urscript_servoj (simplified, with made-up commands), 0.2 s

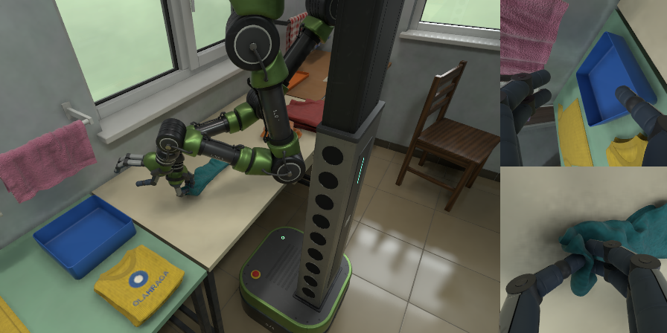R joints -57 32 51 14 -71 129, 393 243 179, 10 -36 -93, 24 -90 37, 0, tips 0 -6 141, 12 10 145, -12 10 145. L joints 38 -21 137 10 -92 1, 415 436 376, 78 45 -44, -29 -37 -88, 70, tips 0 44 146, 12 -44 147, -12 -43 147. Torso joints 658. Base. Camera -327 809 979, 46 -63 -62, -82 -57 -3
right: servoj([-1.0002, 0.5654, 0.8914, 0.2459, -1.2468, 2.2561])
right: rq_move(255)
right: set_thumb([0.000, -0.006, 0.141])
right: set_index([0.012, 0.010, 0.145])
right: set_middle([-0.012, 0.010, 0.145])
left: servoj([0.6595, -0.3611, 2.3833, 0.1687, -1.6131, 0.0130])
left: rq_move(113)
left: set_thumb([0.000, 0.044, 0.146])
left: set_index([0.012, -0.044, 0.147])
left: set_middle([-0.012, -0.043, 0.147])
set_torso([0.658])
set_base([0.000, 0.000, 0.0000])

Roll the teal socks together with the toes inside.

right: servoj([-1.0009, 0.5645, 0.8902, 0.2470, -1.2444, 2.2558])
right: set_thumb([0.000, 0.011, 0.132])
right: set_index([0.012, -0.007, 0.138])
right: set_middle([-0.012, -0.006, 0.138])
left: set_thumb([0.000, 0.044, 0.145])
left: set_middle([-0.012, -0.044, 0.147])
